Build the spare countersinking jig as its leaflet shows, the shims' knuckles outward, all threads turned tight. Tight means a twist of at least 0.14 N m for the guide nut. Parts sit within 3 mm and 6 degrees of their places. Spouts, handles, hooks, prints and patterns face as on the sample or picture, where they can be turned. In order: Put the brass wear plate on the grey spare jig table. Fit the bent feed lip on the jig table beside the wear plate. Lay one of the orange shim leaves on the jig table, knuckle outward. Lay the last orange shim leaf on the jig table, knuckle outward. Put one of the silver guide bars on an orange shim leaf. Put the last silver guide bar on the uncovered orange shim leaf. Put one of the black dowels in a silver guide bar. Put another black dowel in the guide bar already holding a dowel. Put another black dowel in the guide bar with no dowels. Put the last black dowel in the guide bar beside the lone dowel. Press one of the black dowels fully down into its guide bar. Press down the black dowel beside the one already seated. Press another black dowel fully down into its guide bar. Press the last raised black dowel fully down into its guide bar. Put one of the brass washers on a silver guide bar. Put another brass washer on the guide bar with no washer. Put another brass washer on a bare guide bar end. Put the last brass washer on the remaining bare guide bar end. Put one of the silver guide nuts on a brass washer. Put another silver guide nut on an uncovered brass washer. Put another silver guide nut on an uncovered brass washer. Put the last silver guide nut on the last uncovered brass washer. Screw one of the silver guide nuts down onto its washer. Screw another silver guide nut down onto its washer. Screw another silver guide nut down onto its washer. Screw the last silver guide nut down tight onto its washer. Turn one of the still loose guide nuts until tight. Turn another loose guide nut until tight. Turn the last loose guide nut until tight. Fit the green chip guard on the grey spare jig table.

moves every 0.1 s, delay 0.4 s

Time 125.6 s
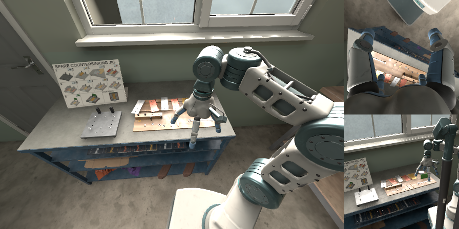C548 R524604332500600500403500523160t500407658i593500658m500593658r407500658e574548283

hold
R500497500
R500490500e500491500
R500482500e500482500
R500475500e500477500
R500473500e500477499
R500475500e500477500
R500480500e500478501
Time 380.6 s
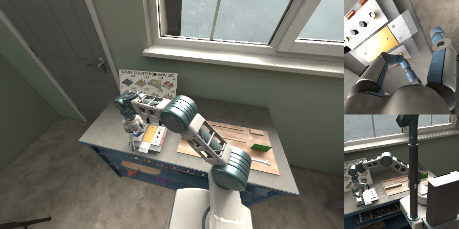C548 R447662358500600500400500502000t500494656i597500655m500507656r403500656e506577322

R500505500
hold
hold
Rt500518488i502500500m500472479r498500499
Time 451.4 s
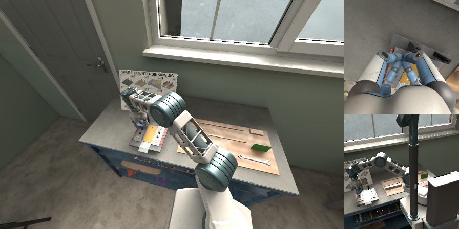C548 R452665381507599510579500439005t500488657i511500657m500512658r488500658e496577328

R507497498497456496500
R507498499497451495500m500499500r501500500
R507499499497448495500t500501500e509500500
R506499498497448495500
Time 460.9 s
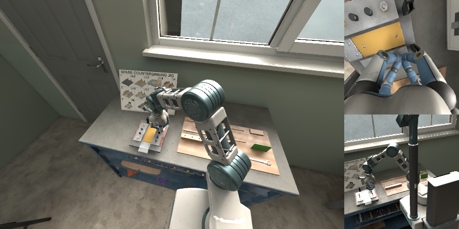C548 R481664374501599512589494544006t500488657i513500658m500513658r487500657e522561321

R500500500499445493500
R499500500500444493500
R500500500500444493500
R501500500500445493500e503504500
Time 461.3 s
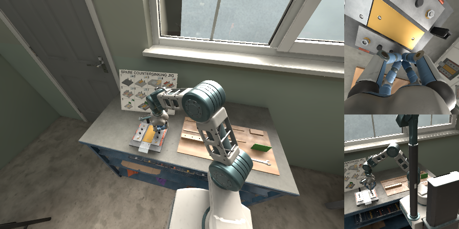C548 R481664374500599512528488595006t500488657i513500658m500513658r487500658e523562321

R500500500499445493500
R500500500499445493500
R500500500499444493500
R500500499499444493500
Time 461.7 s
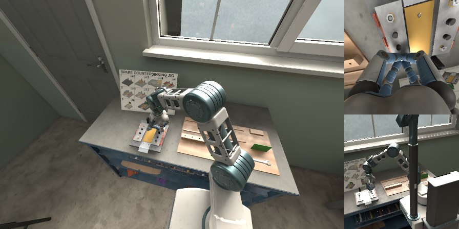C548 R481664374501599512449490585006t500488657i513500658m500513658r487500658e524563321

R500500500500444494500
R500500500500445494500
R500500500500445493500
R500500500499444493500
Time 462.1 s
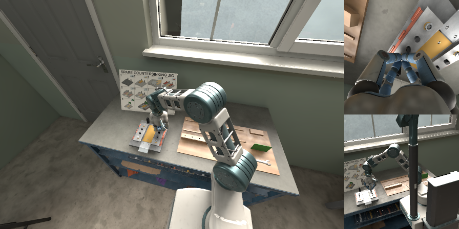C548 R481664374501599512402499521006t500488657i513500658m500513658r487500658e524564321

R500500500499444493500
R501500500500445493500
R500500499500445493500
R500500499500444493500
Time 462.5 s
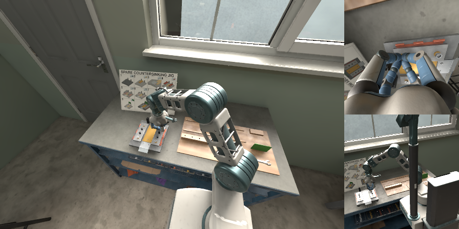C548 R481664374501599512412506453006t500488657i513500658m500513658r487500658e524564321

R500500500499444493500
R500500500499448494500
R500503501500467497500
R500506501500491499500
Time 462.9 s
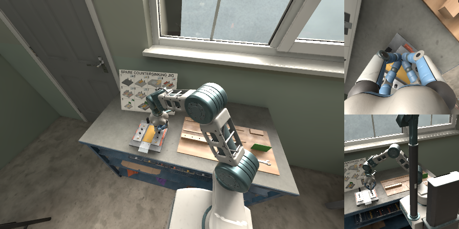C548 R481664374501599512475512404006t500488657i513500658m500513658r487500658e525564321

R500506501500521502500e500506502
R500504501501544505500
R501503501501555507500i499500499
R500503501500557507500t500501500m500498499
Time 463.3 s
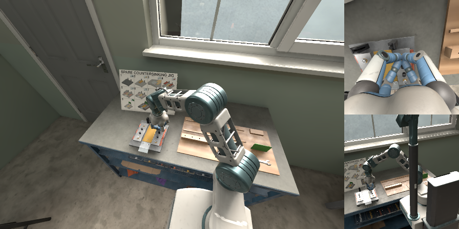C548 R481665374501599512543511410006t500488657i513500658m500513658r487500658e525564322

R500503501500557507500i498500499
R500503500500557507500
R501503500501557507500t500501500m500497499r502500499
R500503500500557506500
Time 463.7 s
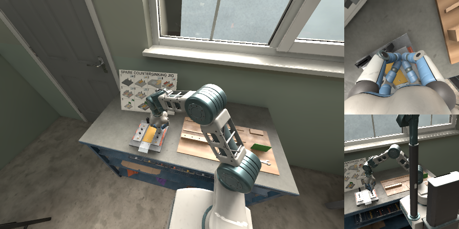C547 R481665374501599512484512402007t500488657i513500658m500513658r487500658e525565322

R500503500500557507500i497500499m500497498
R500503501500557507500
R500503500500556507500m500496498
R500503501500556507500
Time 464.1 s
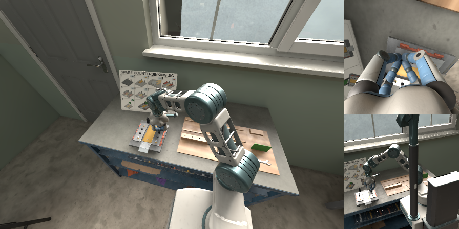C547 R481665374500599512423508437007t500487658i513500658m500513658r487500658e524565322

R500503500500557507500t500502499i497500498
R500503500500557507500i496500498r503500498
R500503501500557506500e499502501
R500503501501557506500t500503499
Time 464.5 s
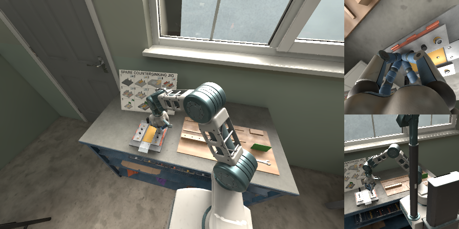C547 R481666374501599512401499513007t500487658i513500658m500513657r487500658e524564322

R500503501501557507500r503500499
R500503501501557507500m500496498
R500503501500557507500
R500503501500557507500
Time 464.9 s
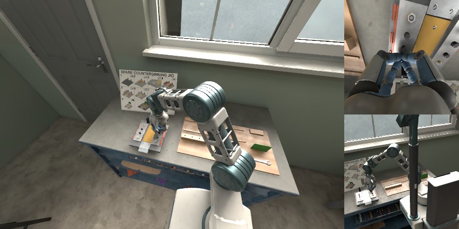C547 R481665374501599512450490586006t500487658i513500657m500513658r488500657e523563322

R501503501501557507500m500496499
R500503501501557507500t500503499i496500499
R500503501501557507500m500496499
R500503501501556507500
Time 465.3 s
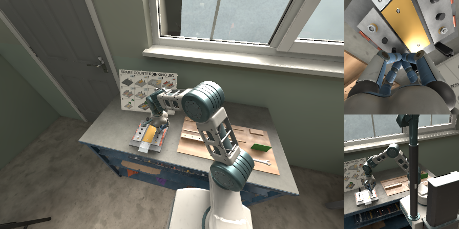C547 R481665374501599512520488597006t500487658i512500657m500512657r487500658e522563322

R500504500501557507500r504500499
R500504500500557507500e500501501
R500504501500557507500i497500498
R501504501500553506500t500503498
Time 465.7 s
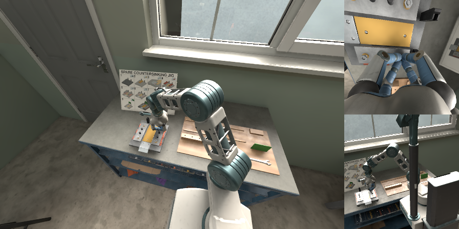C547 R481665374501599512590494543005t500488658i512500658m500512658r487500658e521561322

R500504501500534504500m500496498r504500498
R500504501500514502500
hold
hold
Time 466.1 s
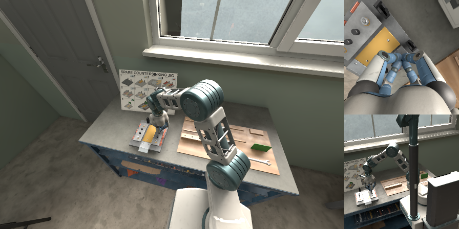C547 R481665374501599512596503474005t500488658i512500658m500512658r488500658e521561322

R500499500
R500496500500497499500
R500497500500478497500t500501500i499500500
R500498500500457495500t500500501i500500501m500499499r501500499
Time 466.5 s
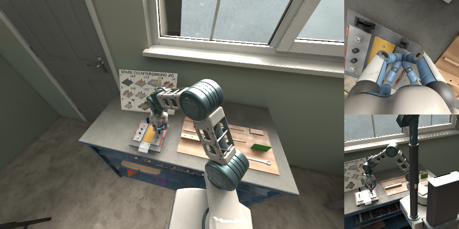C547 R481665374500599512584506446004t500488657i512500657m500512657r488500658e521561322

R501499500500447494500i501500500m500501500r500500499
R500500500500445493500i500500499r500500499
R500500500499444493500t500500499i499500499r501500500
R500500500499444493500m500499500r501500500
